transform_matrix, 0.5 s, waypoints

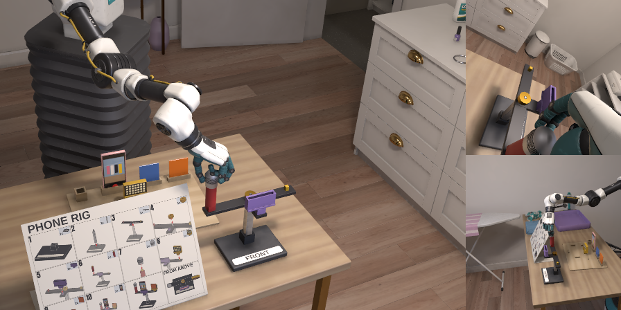R 592 -507 274, 0 0 -100, 88 47 0, 31, tips 15 23 124, 24 69 125, 6 69 125, -10 40 65, -21 39 59. Base. Camera 1054 -1870 1373, -23 78 -58, 94 32 5
matrix: -0.466 0.885 0.003 0.592 0.885 0.466 -0.003 -0.507 -0.004 0.002 -1.000 0.274; gripper: 0.031; thumb: 0.015 0.023 0.124; index: 0.024 0.069 0.125; middle: 0.006 0.069 0.125; ring: -0.010 0.040 0.065; little: -0.021 0.039 0.059
base: 0.000 0.000 0.000

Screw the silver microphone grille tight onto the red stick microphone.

matrix: -0.040 0.999 -0.003 0.591 0.999 0.040 -0.001 -0.508 0.000 -0.003 -1.000 0.274; gripper: 0.015; thumb: 0.015 0.033 0.123; index: 0.023 0.065 0.124; middle: 0.006 0.066 0.124; ring: -0.010 0.040 0.060; little: -0.021 0.039 0.054
